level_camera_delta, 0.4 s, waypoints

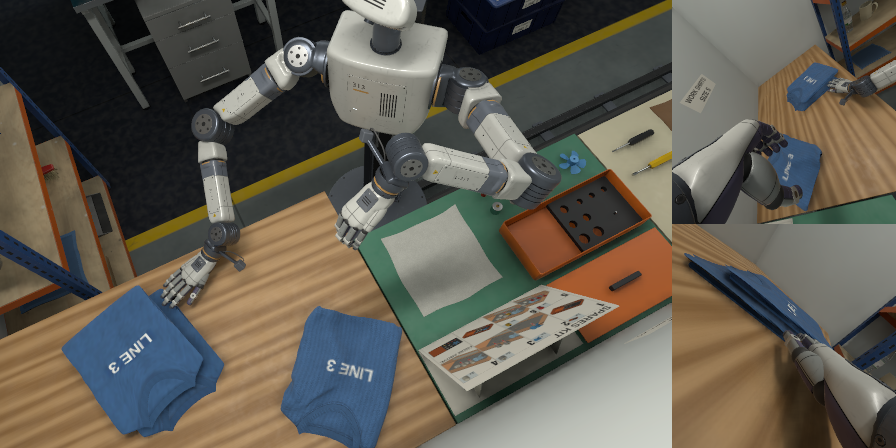R -488 1430 446, -24 94 -22, -68 -33 -65, 31, tips 56 104 74, 26 145 95, 4 155 99, -18 146 96, -40 123 85. L 9 983 454, 0 100 -1, 80 1 60, 60, tips 15 -9 124, 21 -84 126, 4 -84 125, -12 -84 122, -27 -87 110. Base. Camera 2201, -4 91 42, 100 4 0

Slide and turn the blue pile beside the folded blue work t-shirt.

R502518501501501499488t500500500i501498503m501497504r500499502 L499501499500500500501t500500500i500500500m500500500r500500500 B500500500
